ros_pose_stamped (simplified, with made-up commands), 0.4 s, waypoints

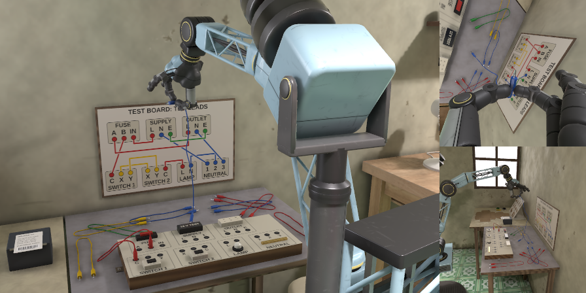R 802 25 1272, 57 1 -82, 79 26 55, 4, tips 0 -16 158, 30 94 177, 0 12 160, -30 95 176. Camera -469 645 1519, 82 -51 -27, -53 -85 0
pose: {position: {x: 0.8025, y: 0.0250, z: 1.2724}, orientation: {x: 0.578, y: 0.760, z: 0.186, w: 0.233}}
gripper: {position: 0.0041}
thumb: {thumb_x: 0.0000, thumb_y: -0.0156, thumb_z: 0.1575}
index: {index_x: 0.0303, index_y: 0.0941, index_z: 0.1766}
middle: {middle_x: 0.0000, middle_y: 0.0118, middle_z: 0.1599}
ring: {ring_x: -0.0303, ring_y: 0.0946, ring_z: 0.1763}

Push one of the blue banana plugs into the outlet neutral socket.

pose: {position: {x: 0.8032, y: 0.0248, z: 1.3434}, orientation: {x: 0.567, y: 0.751, z: 0.214, w: 0.262}}
gripper: {position: 0.0000}
thumb: {thumb_x: 0.0000, thumb_y: -0.0114, thumb_z: 0.1552}
index: {index_x: 0.0303, index_y: 0.0945, index_z: 0.1765}
middle: {middle_x: 0.0000, middle_y: 0.0048, middle_z: 0.1557}
ring: {ring_x: -0.0303, ring_y: 0.0949, ring_z: 0.1764}
